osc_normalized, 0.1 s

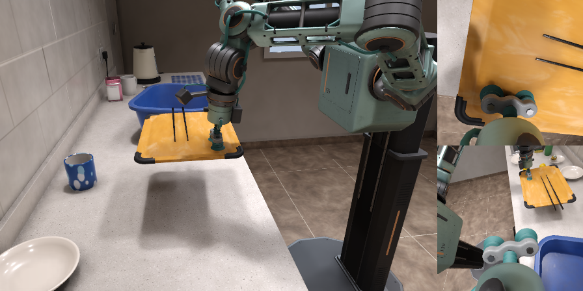R 465 -139 407, -5 77 -63, 100 8 2, 40. L 583 304 190, 11 -11 -99, -2 -99 11, 0. Camera 676 983 502, -13 -90 -42, -99 15 0

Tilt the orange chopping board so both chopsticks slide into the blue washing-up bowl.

[0.000, 0.000, 0.000, 0.000, 0.000, 0.000, -1.00, 0.004, -0.146, 0.016, 0.003, -0.002, -0.041, 1.00]
